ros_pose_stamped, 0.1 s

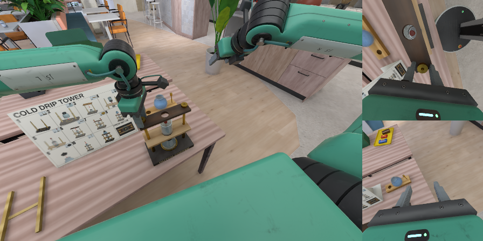R 539 -331 1147, 71 -4 -71, -6 -100 0, 60. L 440 15 1030, 0 1 -100, -94 35 1, 37. Base. Camera 127 -27 1362, 61 -21 -77, -33 -94 0
right_pose: {position: {x: 0.5387, y: -0.3308, z: 1.1475}, orientation: {x: 0.924, y: -0.028, z: 0.382, w: 0.012}}
right_gripper: {position: 0.0598}
left_pose: {position: {x: 0.4396, y: 0.0146, z: 1.0297}, orientation: {x: -0.571, y: 0.821, z: 0.005, w: 0.002}}
left_gripper: {position: 0.0368}
base: {forward: 0.0000, left: 0.0000, turn_left: 0.000}

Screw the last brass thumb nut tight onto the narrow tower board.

right_pose: {position: {x: 0.5385, y: -0.3308, z: 1.1472}, orientation: {x: 0.924, y: -0.029, z: 0.382, w: 0.012}}
left_pose: {position: {x: 0.4398, y: 0.0143, z: 1.0298}, orientation: {x: -0.746, y: 0.666, z: 0.004, w: 0.002}}
base: {forward: 0.0000, left: 0.0001, turn_left: 0.000}
